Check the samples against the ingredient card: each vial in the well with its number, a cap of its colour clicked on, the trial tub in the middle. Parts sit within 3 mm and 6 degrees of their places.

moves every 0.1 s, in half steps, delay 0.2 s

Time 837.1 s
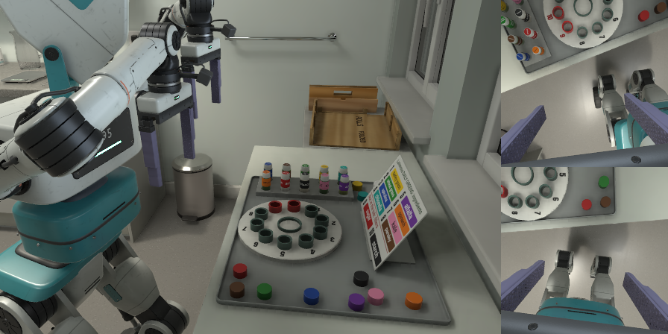C526 R456598443500600500465500406128e435550373 L467585506500600500464500407128e441537574

hold
B500500502
B500500508
B500500517
B500500526
L500500502 B500500534
B500500541
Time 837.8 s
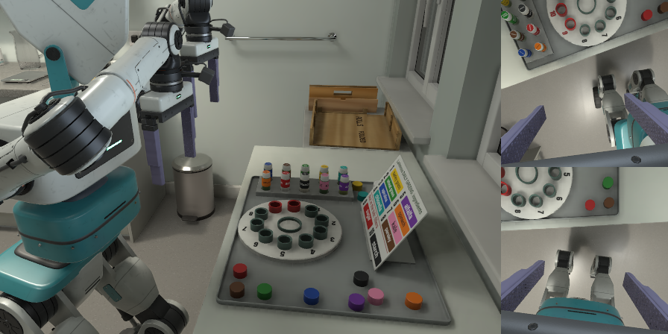C526 R457598445500600500468500405128e437550374 L466585509500600500468500405128e438537575

R500500502 B500500548
B500500555
B500500561
B500500566
B500500570
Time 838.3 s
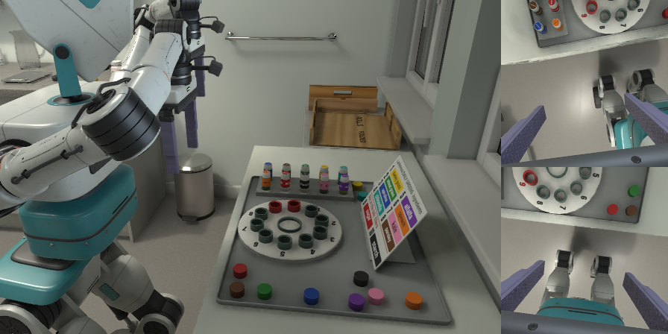C526 R459598459500600500486500401128e452550385 L457585523500600500485500401128e419537583

L498500502 B500500574
B500500578
B500500580
B500500581
B500500581
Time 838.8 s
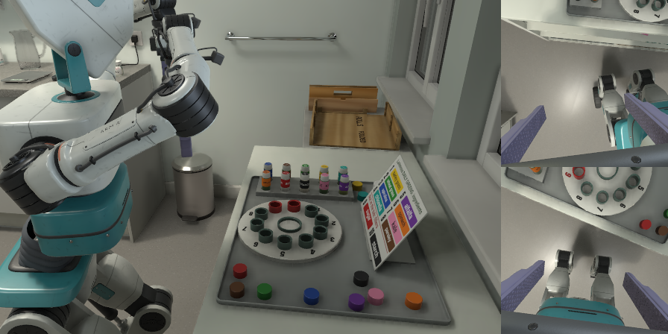C526 R458598481500600500514500401128e471550407 L437585542500600500514500401128e385537588

B500500580
B500500579
B500500577
B500500573
B500500569
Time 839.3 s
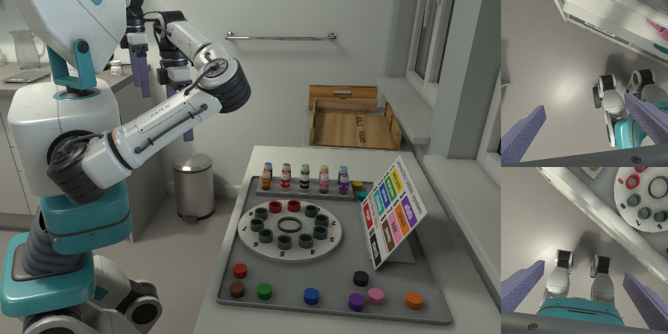C526 R450598503500600500543500410128e485550437 L411585555500600500543500410128e347538583

R500500500 B500500565
B500500560
L502500500 B500500553
B500500546
B500500539
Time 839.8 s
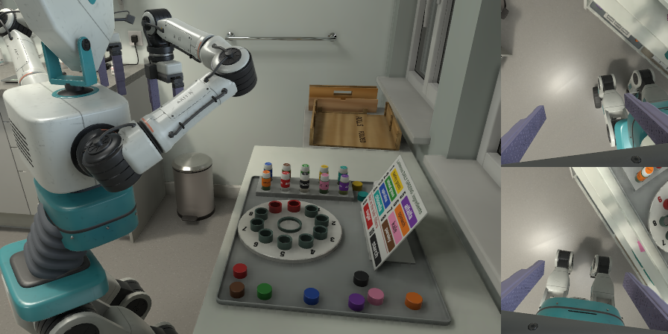C526 R438598518500600500565500424128e489550464 L388585559500600500564500424128e318538570

B500500531
B500500523
B500500515
R502500498 L502500498 B500500507
B506500502
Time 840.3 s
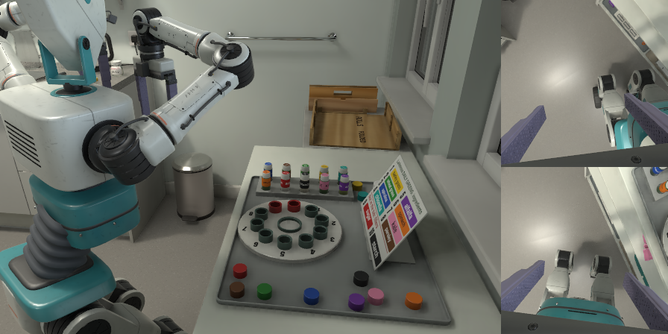C526 R431598524500600500574500432128e488550479 L377585559500600500573500432128e305537559

B520500500
B535500500
B547500500
B554500500
B555500500
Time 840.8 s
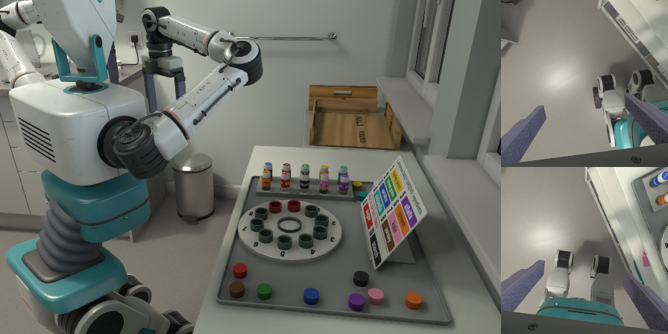C526 R438598532500600500574500433128e494550486 L383585566500600500574500433128e309537564

B550500501
B540500501
B527500500
B511500500
B501500496
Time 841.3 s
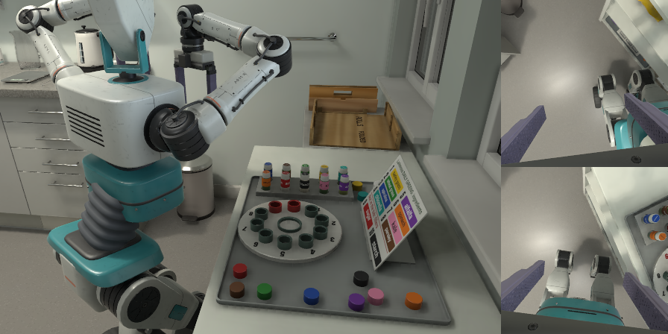C526 R456598552500600500574500433128e512550506 L402585586500600500574500433128e327537584

B498500487
B499500477
L504500502 B500500468
B500500459
B500500450
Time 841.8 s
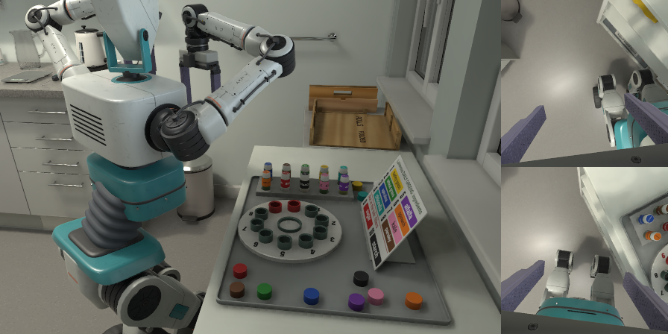C526 R460598551500600500571500429128e515550505 L407585587500600500571500429128e333537589

B501500443
R502500500 B501500437
L502502500 B500500432
R500500498 B500500427
B500500423
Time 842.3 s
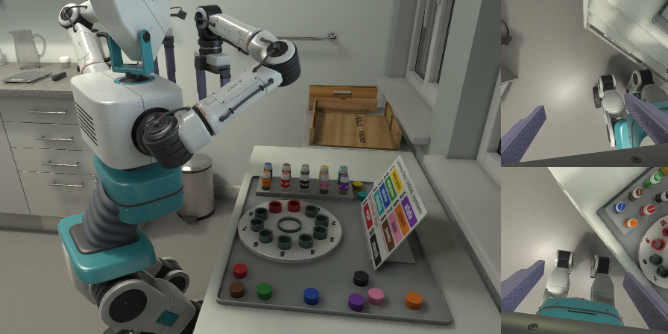C526 R471598539500600500554500416128e515550483 L427585586500600500554500416128e353537603

B500500421
B500500421
B500500422
B500500424
B500500426
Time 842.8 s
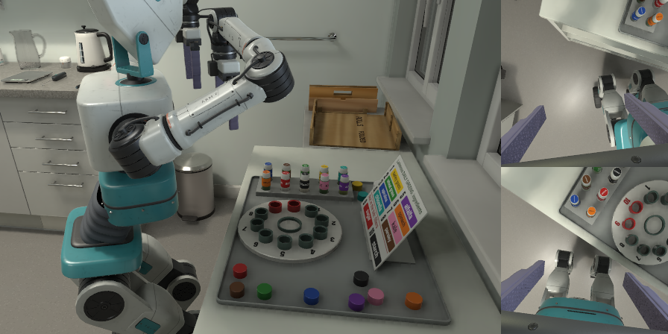C526 R481598518500600500527500404128e507550453 L453585576500600500527500404128e388537614

B500500430
B500500435
B500500442
B500500449
B500500457
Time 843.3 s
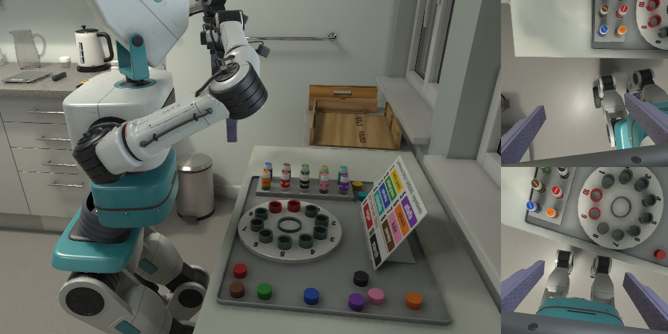C526 R485598498500600500500500400128e492550428 L474585562500600500500500400128e422537615

B500500465
B500500475
R500500502 L498500502 B500500485
B500500494
hold
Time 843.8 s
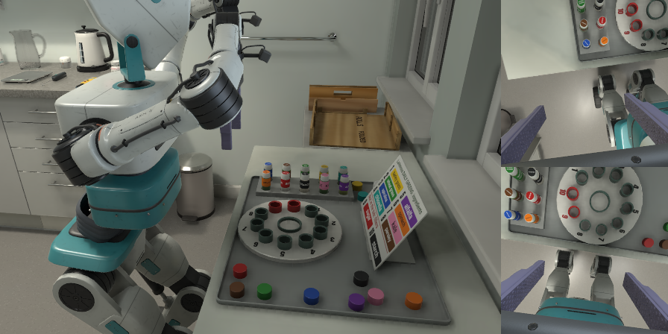C526 R485598488500600500487500401128e481550416 L482585552500600500486500401128e440537612

hold
hold
L502500502500498500500
L503500506498496500500
L503500510496494498500e489510509
L505502515494492497500e483512512
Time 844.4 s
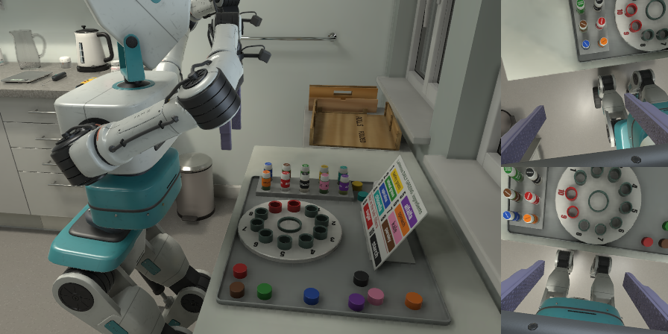C526 R485598488500600500486500401128e480550415 L482585552500600500487500401128e441537612

L508502519494490497500e484516514
L510504521492486499500e484522516
L510506523490484499500e480526520
L509508527488484497500e478532522
L509510527488484497500e479538524
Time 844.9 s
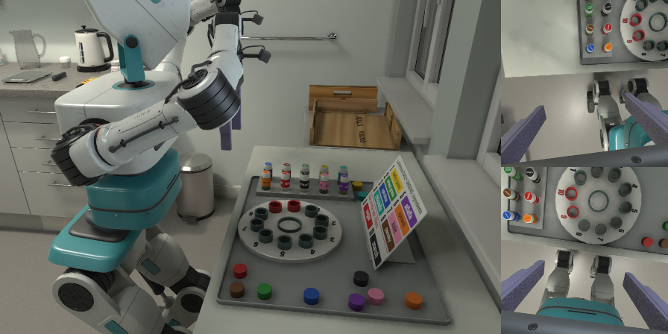C526 R485598487500600500486500401128e480550415 L484586557502600493497493400128e437541616

L511514527486484499500e483542524
L511516525484484500500e486544523
L512520523484484500500e490548521
L514524520484486502500e496552520
L515528514484488502500e502556518
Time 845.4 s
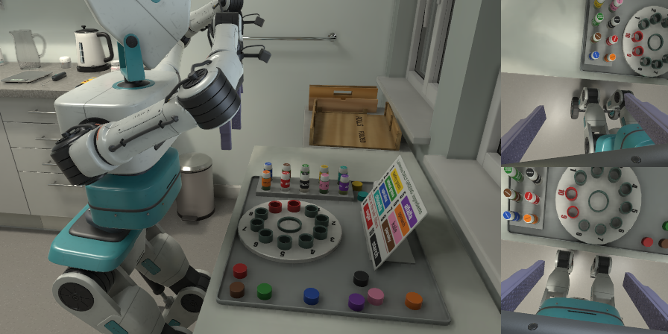C526 R485598488500600500486500401128e480550415 L487589564505598479512479403128e432553623

L517532506484490502500e506556517
L518534498483492504500e515556514
L519534492485496507500e525556511
L520534486487500505500e534552505
L520534478489502505500e540552504
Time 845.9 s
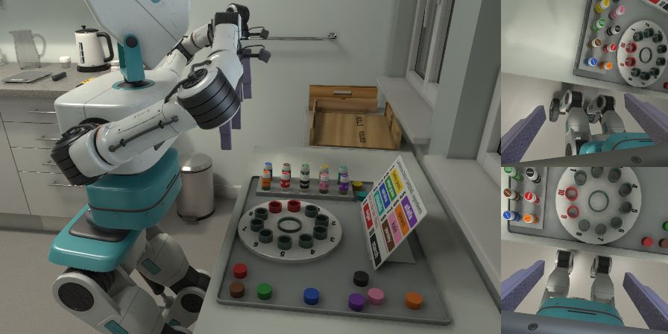C526 R485598488500600500486500401128e480550415 L492597566505593464523463410128e433569628

L521534470491504505500e548544501
L522532464495506506500e553538493
L520528460497508506500e557530490
Re500496498 L518528458502510504500e558518486
Re498498498 L518526458504510502500e556506484
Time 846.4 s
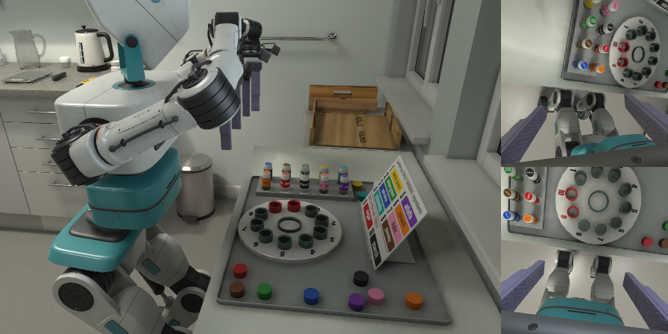C526 R485598488500600500486500401128e480550415 L498606558498590456521457412128e445582628

Re496500500 L517520455508510501500e558500480
Re498500502 L516520459510510501500e557490478
Re500502500 L514518465512510499500e551482477
L513516471516510498500e547478477
L513514475517508496500e541472476
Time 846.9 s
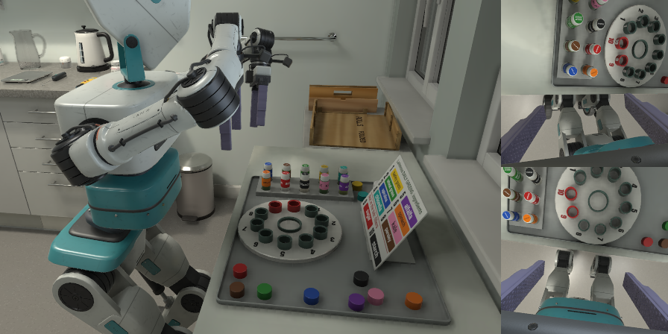C526 R485598487500600500486500401128e480550415 L503613547492592463513464408128e461584623

L512512481519508496500e537466476
L511510487519506496500e531464477
L513508491519504494500e527464477
L512508497517504494500e520468480
L512506501517502494500e516468482
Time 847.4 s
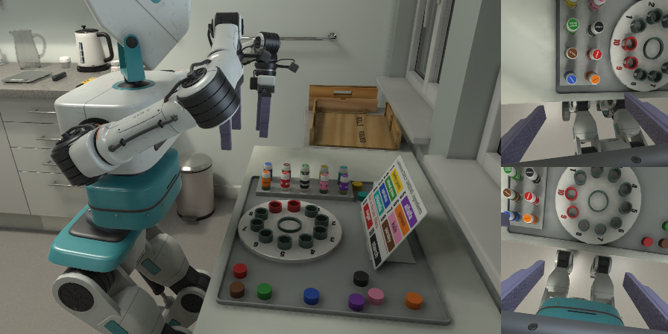C526 R485598487500600500486500401128e480550415 L506616541493598480506480402128e473575616

L512504503517500494500e512466483
L510502503515500495500e510470485
L510500505511502495500e508476485
L508500505508500497500e505484490
L506500505506500497500e503486492
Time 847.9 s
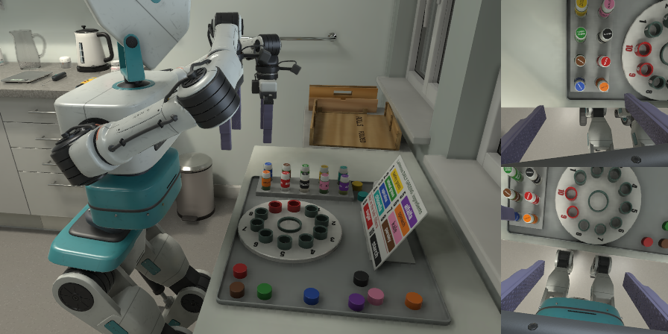C526 R485598487500600500486500401128e480550415 L509618542498600495503495400128e477567611

L504500502506500497500e503488494
Le500494498
L500500502
hold
hold
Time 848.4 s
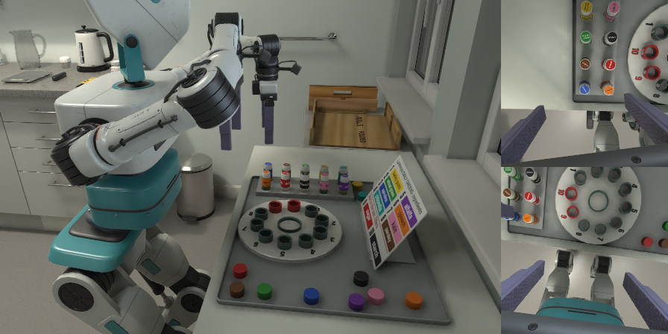C526 R485598487500600500486500401128e480550415 L510618543500600500503500400128e478563609

hold
R505506490500504500460 L500510498500500500460
R510514481500510500460e492498477 L500522498500500500460
R520526464500520500460e486496460 L502542498500500502460
R529534449500528500500e485506448 L502558500
R536542439500532500500e488520442 L500566500498500500460
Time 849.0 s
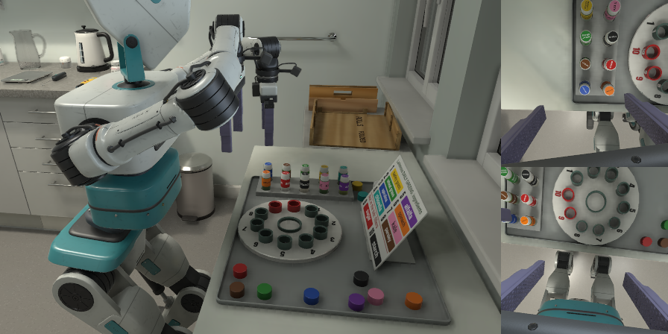C526 R486599486500600500483500402128e479550413 L510620543500600500503500400128e478564609

R537546435500534500460e488528442 L500564498498500500460
R537546433500534500460e486528444 L500550498500500500460
R537548433500534500473 L502534500500500500480
R537548433500536500500 L502516500
R537546433498536500500
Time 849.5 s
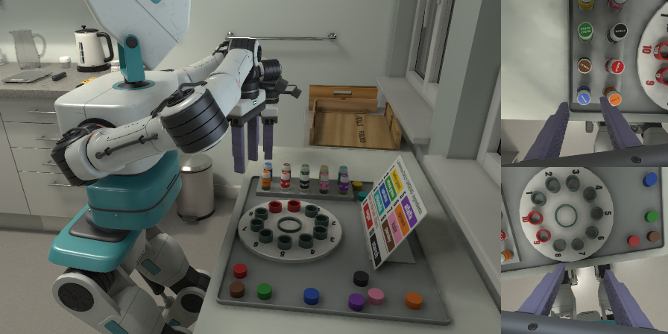C526 R495611469500600500454500411053e475555397 L510636542499600500503500400042e479570610

R539546434498534500500
R539546434500534500500
R537546433500536500500
R537546435500536498500
R539546436498534498500
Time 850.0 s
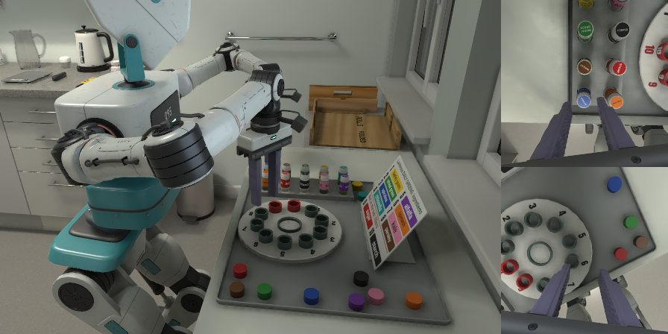C526 R506624451499600500427500431046e470564385 L511638542499600499503500400041e479570611

R539546434498534500500e482518476
R537548433500534500500e484524478
R537546433500536500500e486532478
R539546434500536500500
R539546436498534498500
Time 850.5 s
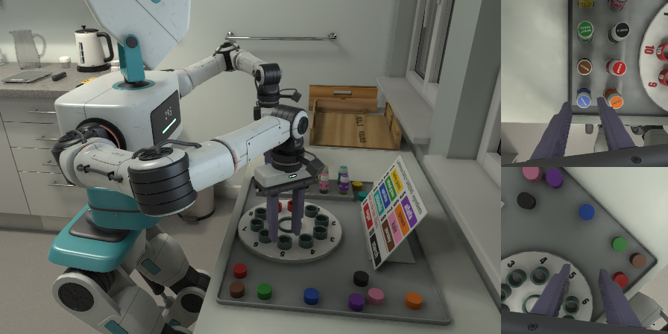C526 R516637433500600500409500459046e465571377 L511638542499600499503499400041e479570611

R534544439498532498500
R530538447500528500500
R522528458500522500500
R517518472498514498500
R507510487498506498500
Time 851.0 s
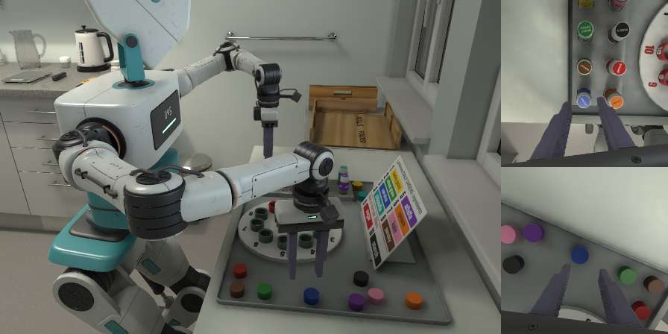C526 R526649416499600501401499490046e464578374 L511638542499600500503500400041e479570611

hold
R500500500500500500500
hold
L500504500
L500520500
L500536502
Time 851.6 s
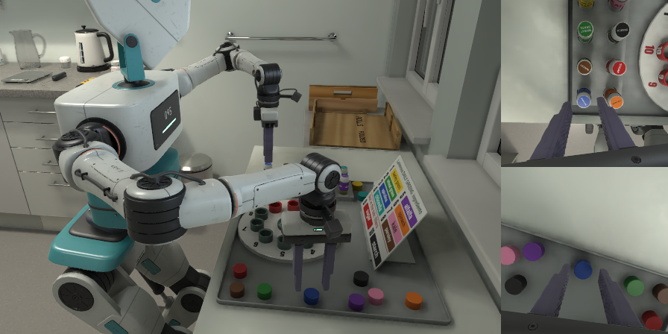C526 R528652412500600500400500497046e463579374 L511638542499600500503500400041e479570611

L500544502
L500544500
L500532500
L500518500
L500508500
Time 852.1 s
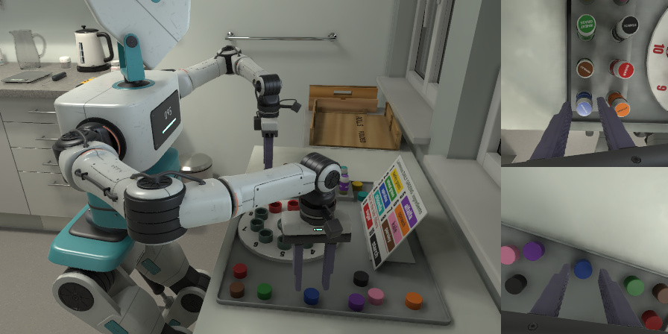C526 R528652412500600500400500497046e463579374 L511647543499600500504500400041e480574611

hold
hold
L500500500500500500480
hold
hold
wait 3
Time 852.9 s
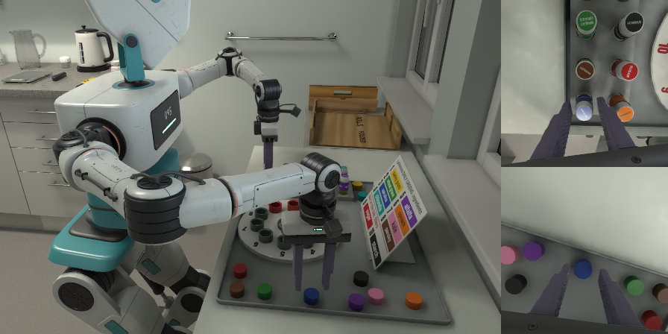C526 R528652412500600500400500497046e463579374 L511649543499600500503500400041e480575611

L500492500
L500478500500500500493
L502454498500500498504
L503426492
L508414477e515458475
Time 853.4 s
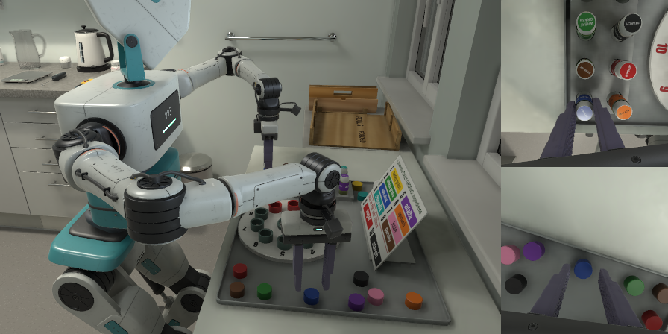C526 R528652412500600500400500497046e463579374 L511647543499600500503500400026e480574611

L519420452e533450455
L529438429
L535464411
L538488401
L539506397
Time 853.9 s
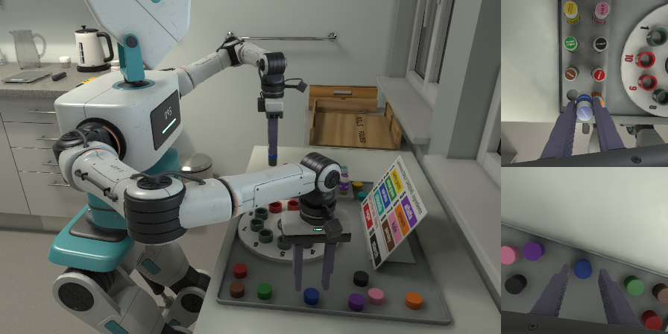C526 R528652412500600500400500497046e463579374 L515627533500600500503500400026e486564602

L538516399498500500500e546494406
L538520399e538496405
L540522400
L540522400
L540522400
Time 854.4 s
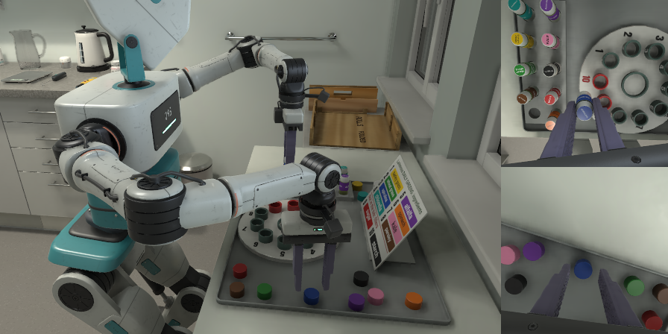C526 R528652412500600500400500497046e463579374 L525628505499600500503500400026e500561575

L540522400
L540522404
L537522411
L532518427
L524512446
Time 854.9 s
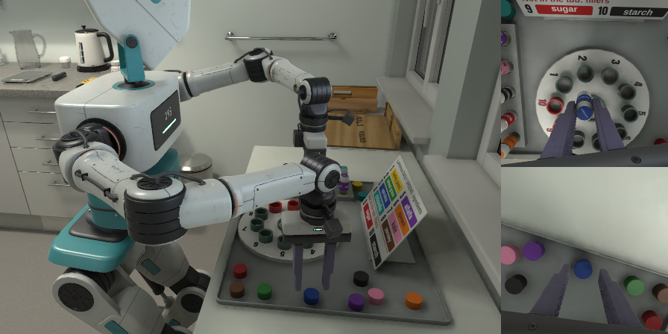C526 R528652412500600500400500497046e463579374 L536634478499600500503500400026e505566546

L515508469
hold
L504502500
hold
hold
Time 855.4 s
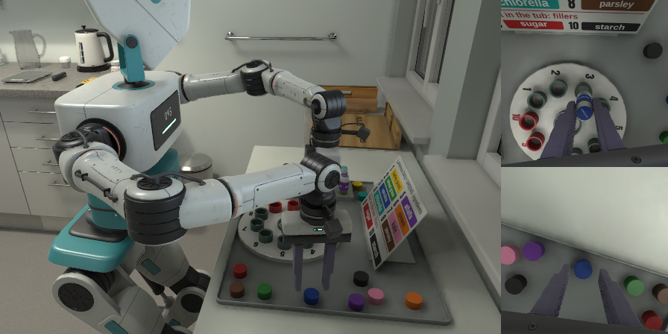C526 R528652412500600500400500496046e463579374 L541637465500600500503500400026e503570530

hold
R502508502 L504512500
R504518504 L506526501
R504526504 L504530500
R502530502 L502524500
